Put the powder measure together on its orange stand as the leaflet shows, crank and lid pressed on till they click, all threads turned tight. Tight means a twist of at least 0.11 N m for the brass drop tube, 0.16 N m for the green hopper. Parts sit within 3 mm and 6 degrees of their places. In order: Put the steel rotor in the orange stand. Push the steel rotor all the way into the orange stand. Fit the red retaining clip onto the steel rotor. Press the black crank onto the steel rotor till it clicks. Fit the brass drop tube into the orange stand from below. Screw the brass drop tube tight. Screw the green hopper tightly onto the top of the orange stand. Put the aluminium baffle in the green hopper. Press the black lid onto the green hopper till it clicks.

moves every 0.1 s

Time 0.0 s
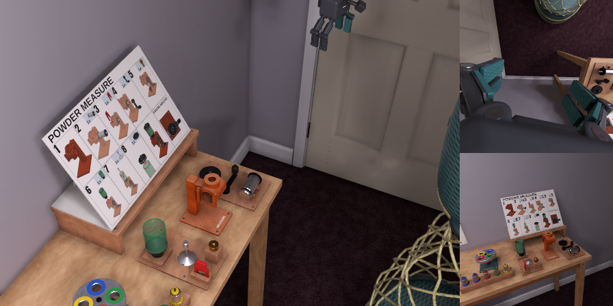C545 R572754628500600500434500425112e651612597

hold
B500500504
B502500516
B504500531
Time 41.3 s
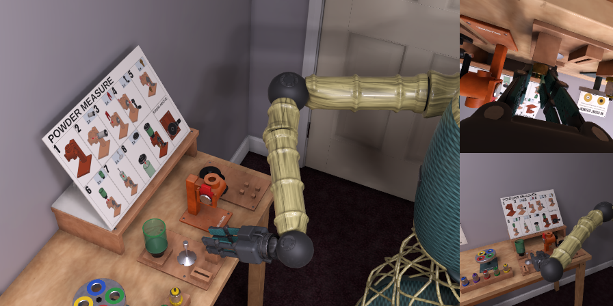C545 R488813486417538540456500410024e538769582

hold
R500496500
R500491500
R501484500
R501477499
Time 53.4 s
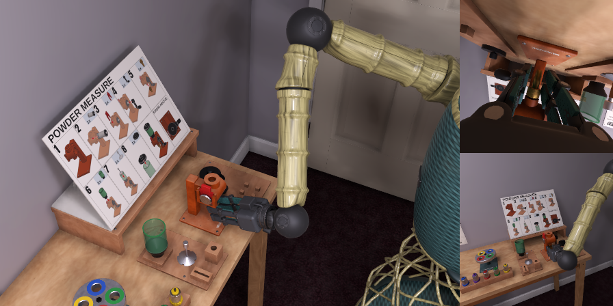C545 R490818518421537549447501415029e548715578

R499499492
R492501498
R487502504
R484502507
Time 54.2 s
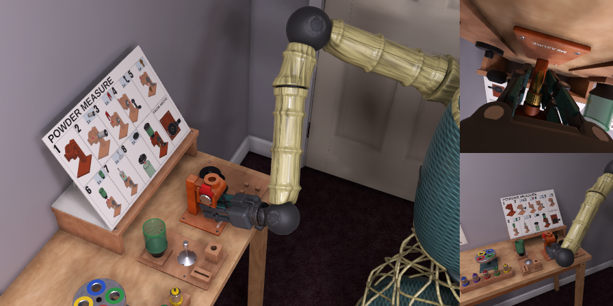C545 R485819521421537549447501415030e548716580

R513498495
R516498492
R515498492
R510498496
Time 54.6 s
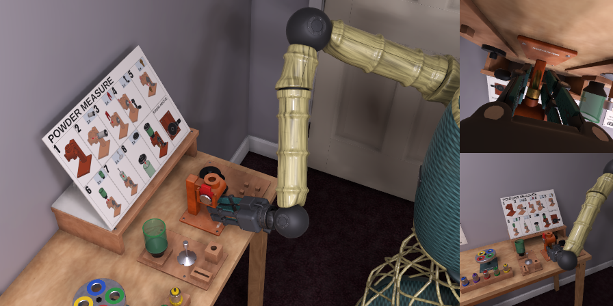C545 R491818518421537549448501415029e547716578

hold
hold
R499499497
R496500494
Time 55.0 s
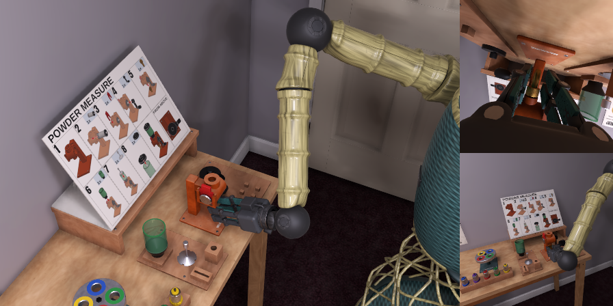C545 R490818517421537549447501415029e547715577

R491501498
R487502504
R484502507
R485502507
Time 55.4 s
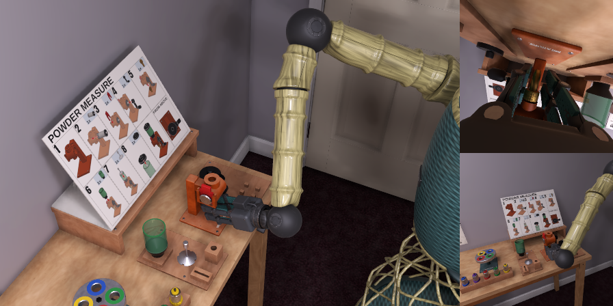C545 R485818520422537550446501416030e547716578

R493501507
R501500507
R508499502
R513498495
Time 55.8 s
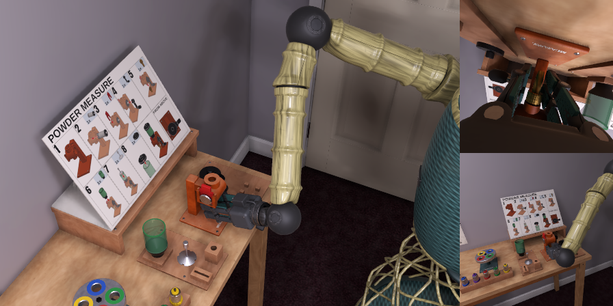C545 R486818521421537549447501415030e547716580

R516498492e500500497
R515498492
R507498492
R499499492
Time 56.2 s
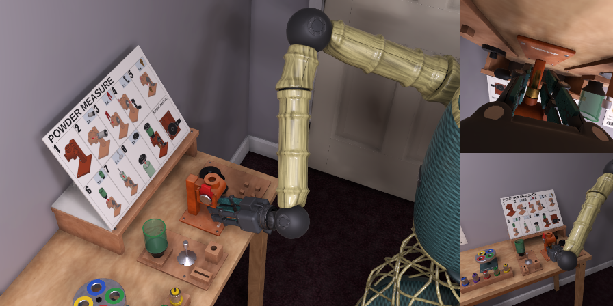C545 R490818517421537549447501415029e547716578

R492501498
R487502504
R484502507
R485502507
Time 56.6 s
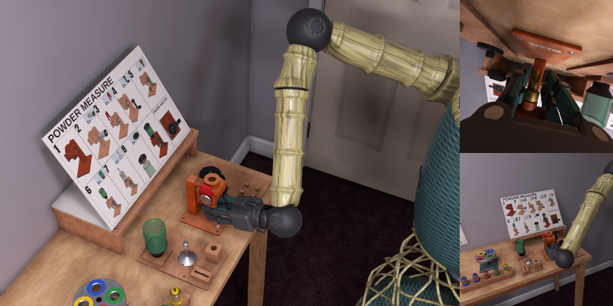C545 R485818520422537550447501415029e547716578

R493501508
R501500507
R508499502
R513498495
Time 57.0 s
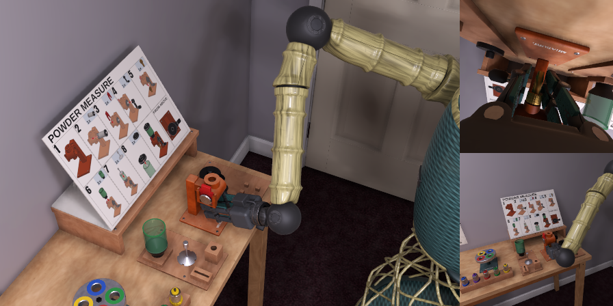C545 R486818521421537549447501415030e548716580

R516498492
R515498492e499501496
R508499492
R499500492
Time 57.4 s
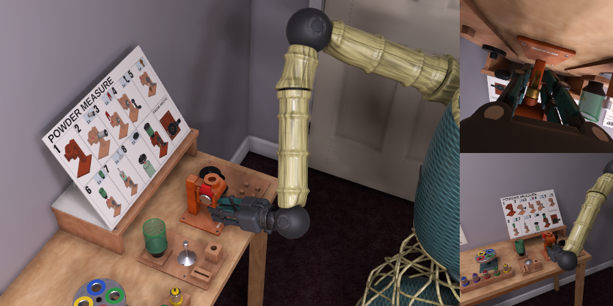C545 R490818517421537549447501415029e547716578

R492500498
R487501504
R484502507
R485502507
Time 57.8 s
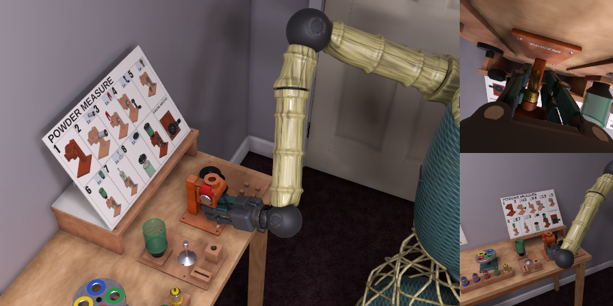C545 R485818520422537550446501416030e547716578

R493501508
R501500507
R508499502
R513498495
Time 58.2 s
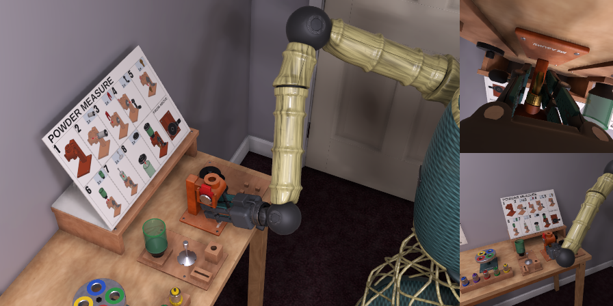C545 R486818521421537549447501415030e548716580

R516498492
R515498492e499501496
R507498492
R499499492
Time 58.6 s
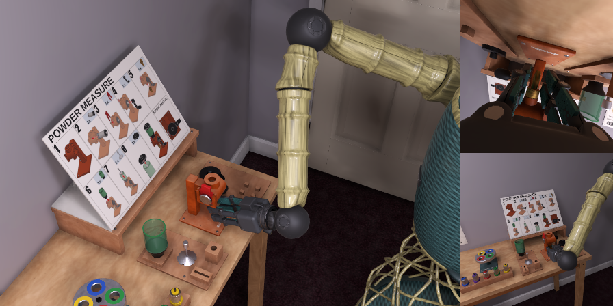C545 R490818517421537549447501415029e547716578

R492500498
R487502504
R484502507
R485502508
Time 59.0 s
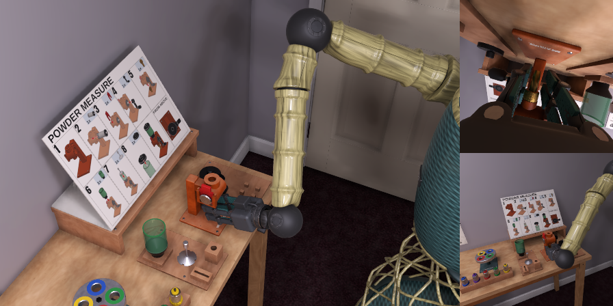C545 R486818519422537550446501416030e547716578

R491502508
R500501508
R509499502
R514497494
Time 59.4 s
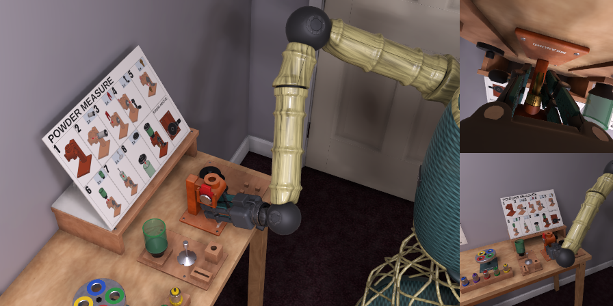C545 R486819521421537549447501415030e547716580

R512497492
R505496493
hold
hold
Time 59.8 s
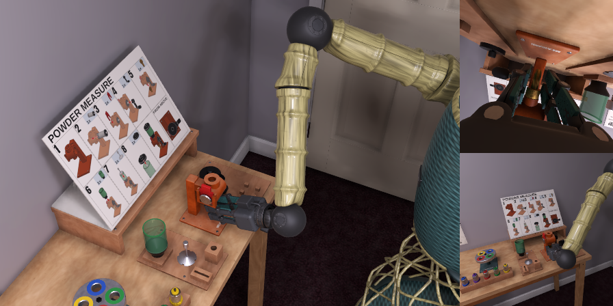C545 R488817519421537549447501415029e548715578

hold
R500500500500500500482
hold
hold
hold
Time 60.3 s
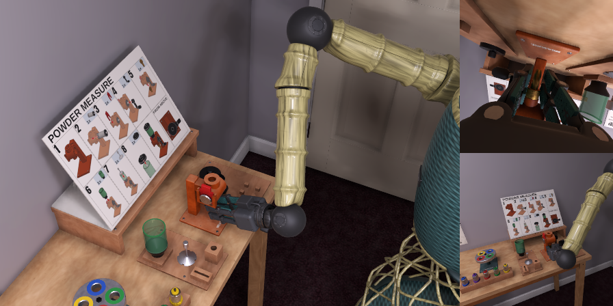C545 R488817519421537549447501415024e548715578

R500500500500497500500
R501500500500491500500e503496512
R501500501500487500500
R501499501499486500500
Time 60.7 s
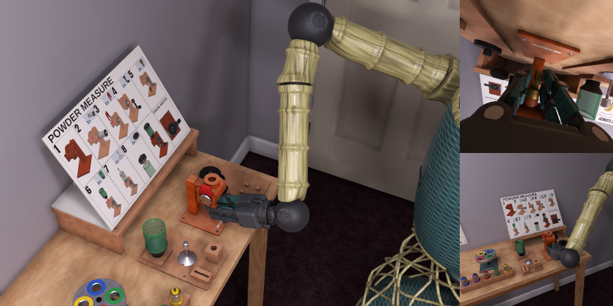C545 R488818519417537541456501410024e549713582

R501499500499489500500
R501499500500492500500
R501499500500495500500
R501499499500496500500
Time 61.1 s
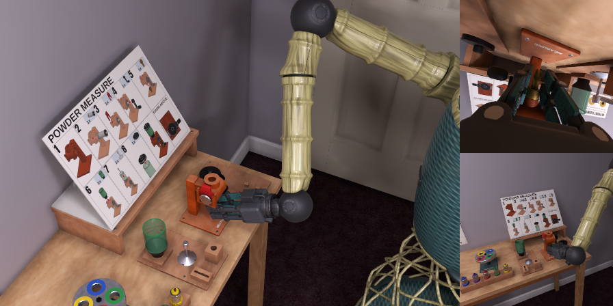C545 R489818519412538530468500405024e550711586

R501499499500497501500
R500499499500497501500
hold
hold
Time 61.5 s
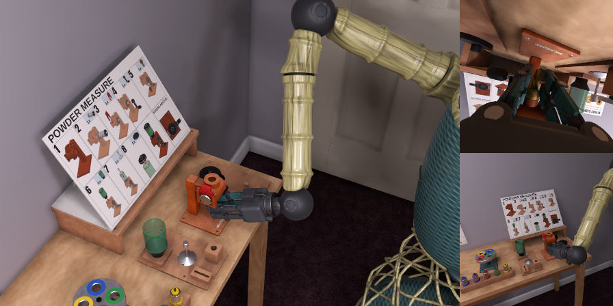C545 R489818520412538528470500404024e551710587

R500499499500499500510
R500499499500499500509
hold
hold
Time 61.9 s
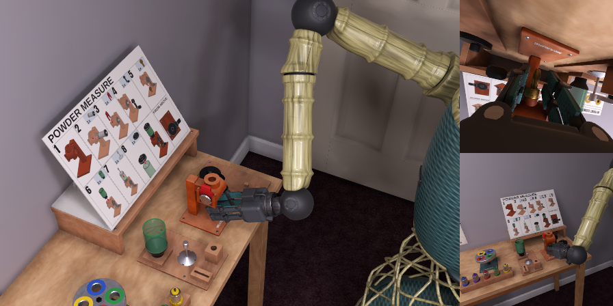C545 R489817519411538527471500404033e551710587

R502500500
R513498497
R523494491500500499500
R523487480498502494500
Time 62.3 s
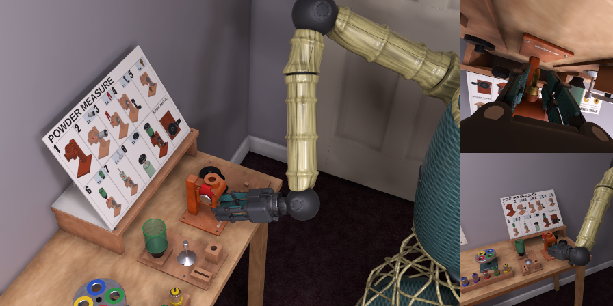C545 R494816517412538527471500404033e551708586

R517480470495505488540e504491497
R505475462493507481540e503495500
R493472458491508476540e501498501
R482471460490507474528e497506503
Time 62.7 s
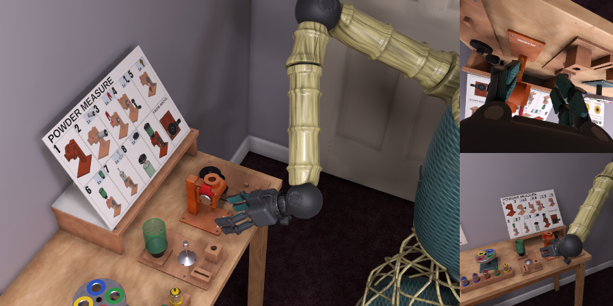C545 R497806502428562530462500408077e553706585

R472472465489506473500e493515505
R461474474487504472500e490524506
R454477482487501473500e487531504
R452480487487500475500
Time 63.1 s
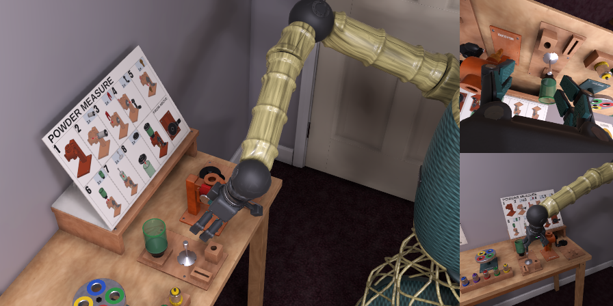C545 R482795489461590520456502410084e548715586

R453483489488500477500
R454488494489500480500
R453495499490500483500
R460501503493500487500
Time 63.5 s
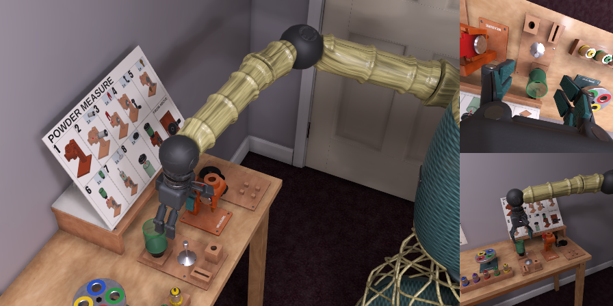C545 R461789486493600505456501410084e542730576

R472505505496500492500
R485504504498500497500
R494502502
hold
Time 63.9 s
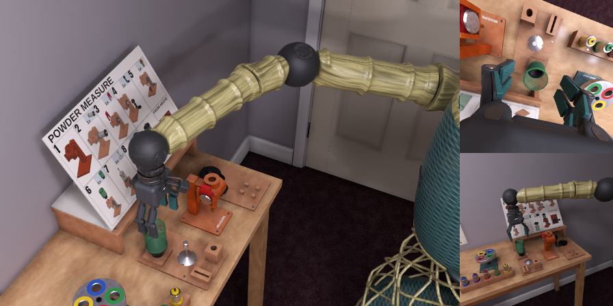C545 R453790487501600500456501410084e541736570

hold
R493510502500500501490
R487520505
R489526504
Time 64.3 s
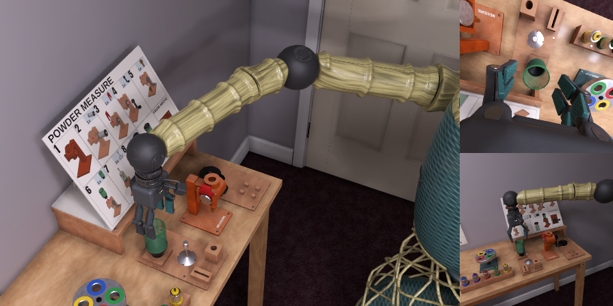C545 R450794489500600500456500410074e540739569

R495527501
R498523500
R500520500
R500512500
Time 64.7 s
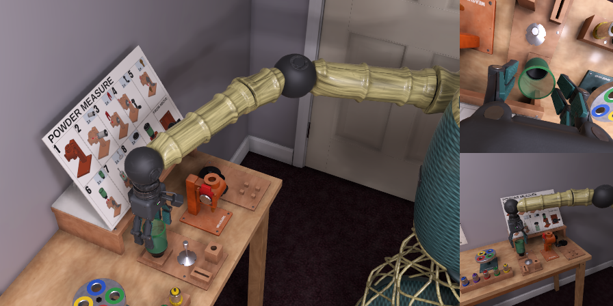C545 R449805489500600500457500410074e539744568

hold
hold
hold
hold
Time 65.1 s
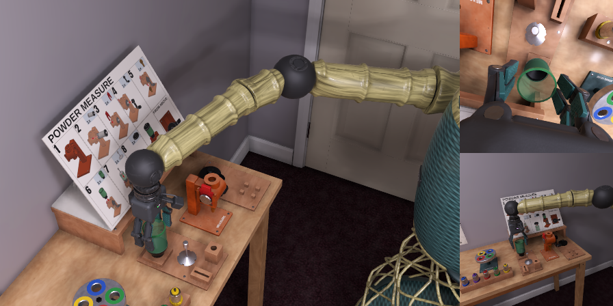C545 R449806489500600500456500410074e539745568

R500500500500500500479
hold
hold
hold
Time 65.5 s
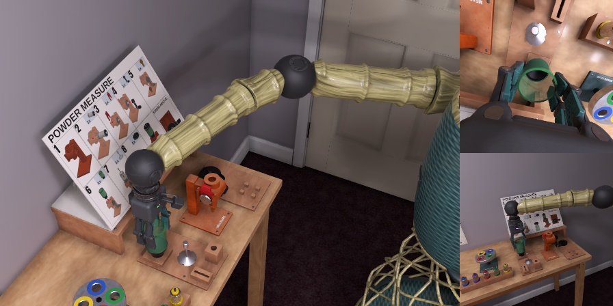C545 R449806489500600500456500410057e539745568

R500493500
R500481500
R501466500
R502455501
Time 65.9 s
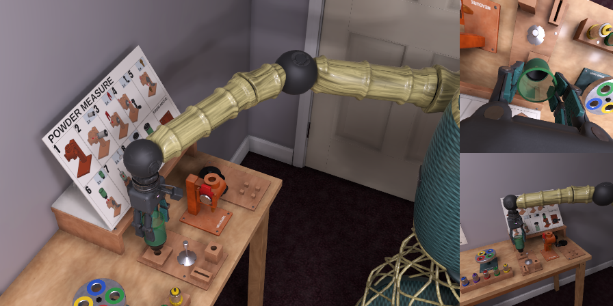C545 R449796489499600500456500410057e540741568

R505451504500499500500
R511451508500497499500
R518455516500495499500
R526459523500494500500
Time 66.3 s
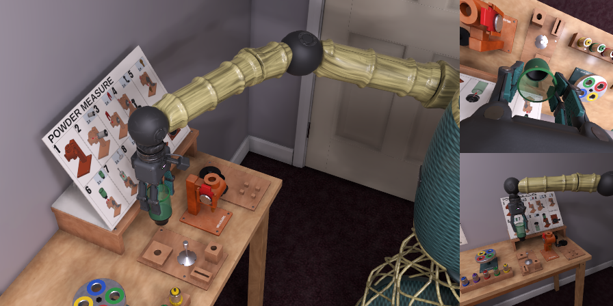C545 R455775494499600501461500408057e543729573

R532464528500493500500
R535468530500493499500
R535476529500494498500
R533484529500495498500
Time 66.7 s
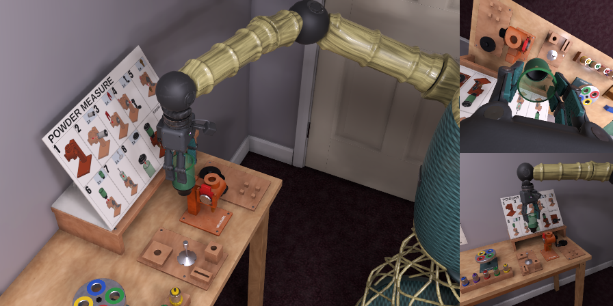C545 R470763506499600501471500404057e548720594

R532493528500497499500
R531499527
R527503523500499499500
R519503517
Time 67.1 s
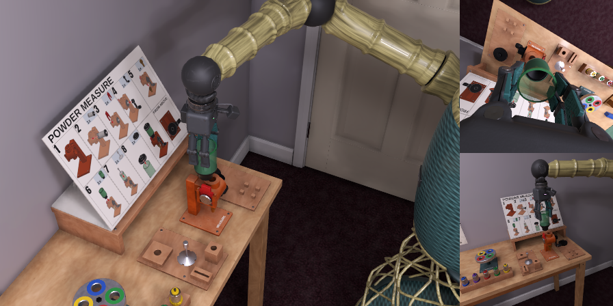C545 R482762517499600500473500404057e554717612

R512503511
R506502505
hold
R501500500
hold
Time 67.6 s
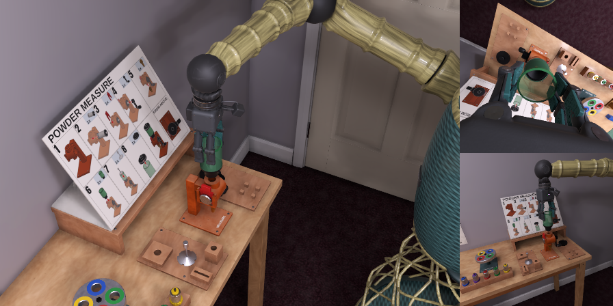C545 R485763519500600500473501404057e555717616

hold
R500500500
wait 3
R500500500
R500501500
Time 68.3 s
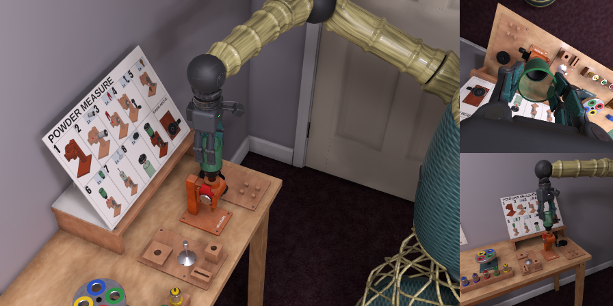C545 R485763520500600500473501404057e555717616

R501502501
R501503501
R501503500
R500503500
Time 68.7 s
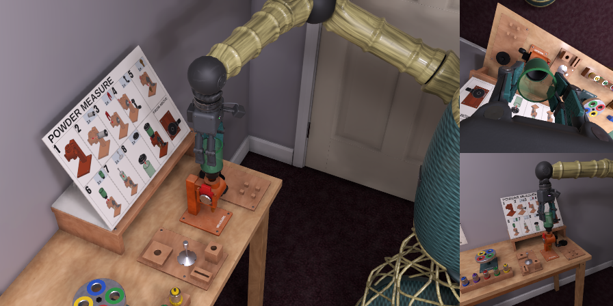C545 R485765520500600500473501404057e555718617

R500503500
R500503500
R500503500
R500503500
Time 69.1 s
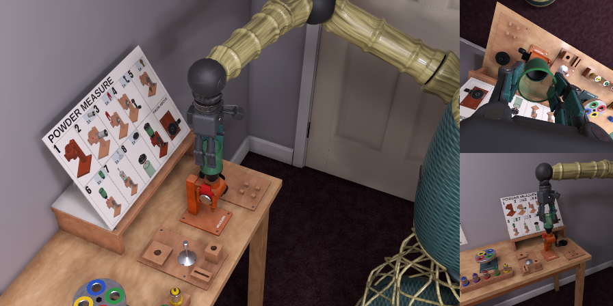C545 R485766520500600500473501404057e555719617

R500503500
R501503500
R501503500
R500499500
hold
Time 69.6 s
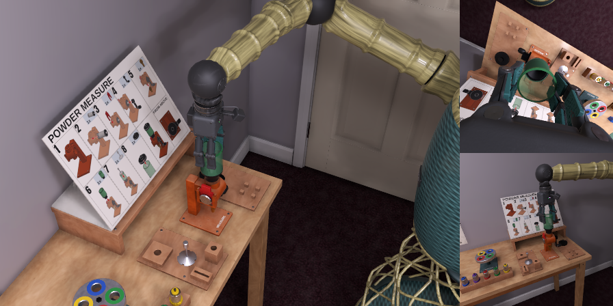C545 R485767520500600500473500404057e555719617

hold
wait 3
R501500500500514500500
R501500500500529500500
R501500500500539500500
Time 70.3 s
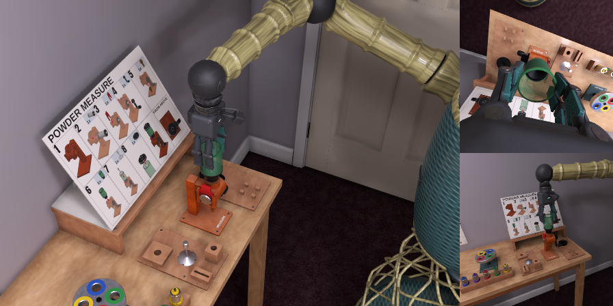C545 R485767520500600500453500412057e556718617

R500500499500546500500
R500500499500549500500
R500500498500547500500
R499498498500533500500
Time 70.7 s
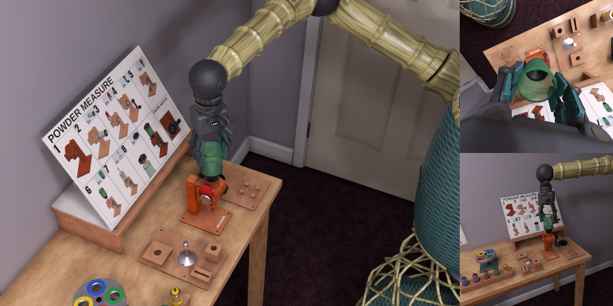C545 R485767520500600500407500464057e558711616

R499497498500517500500
R499496498500506501500
hold
hold
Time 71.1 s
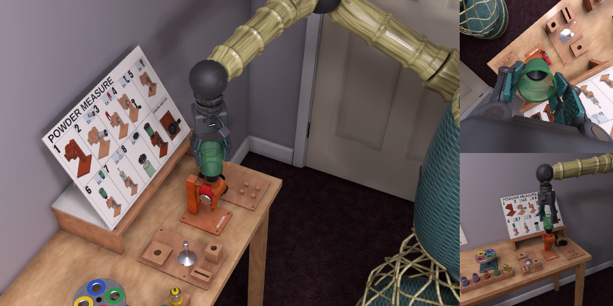C545 R485767520500600501402500479057e559710615

R498498498499500500510
R498500499499500500504
R498502503
R499503509
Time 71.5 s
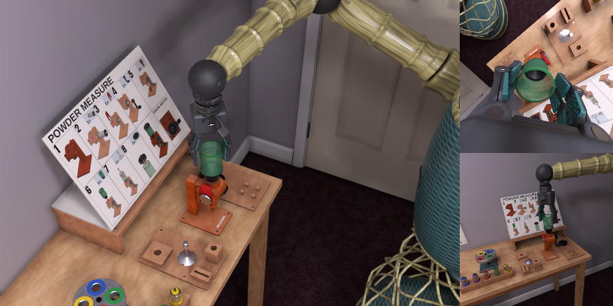C545 R485767521500600500402500479061e559710616

R497502513
R495501510
R498501495
R502500480
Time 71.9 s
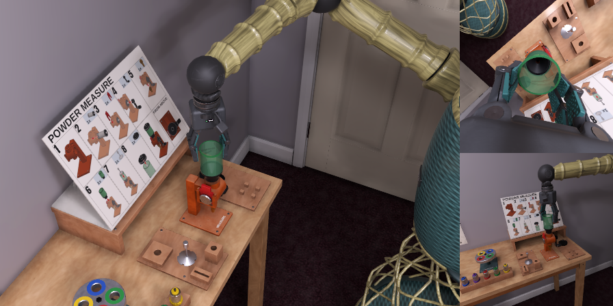C545 R484768524501600500402500479062e559711618

R503500472
R504500474
R505500485
R506500497
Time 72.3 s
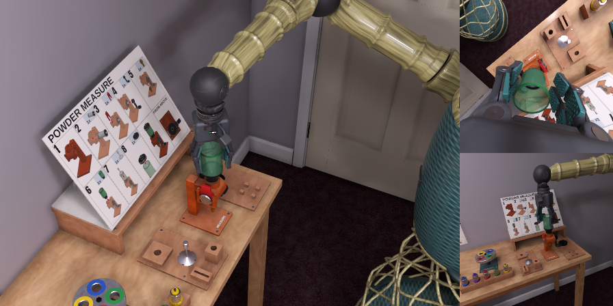C545 R486768514500600500402500479061e557710612

R503500511
R498499521
R496499526
R496499525
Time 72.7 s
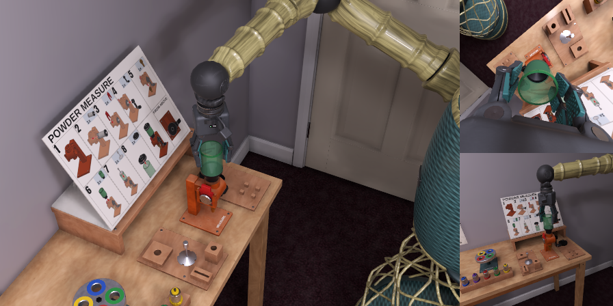C545 R486768522500600500402500479061e559710617

R495499514
R494499501
R497499488
R502500478
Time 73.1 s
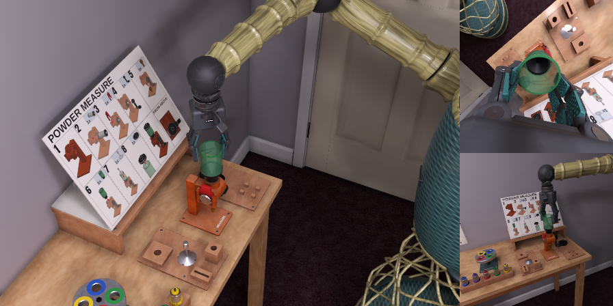C545 R484768524501600500402501479062e559711618

R503500473
R504500474
R506500484
R506499497
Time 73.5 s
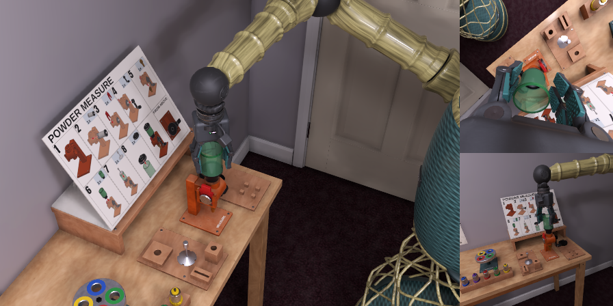C545 R487768514500600500402500479061e557709612

R502499511
R498499521
R497500526
R496499525
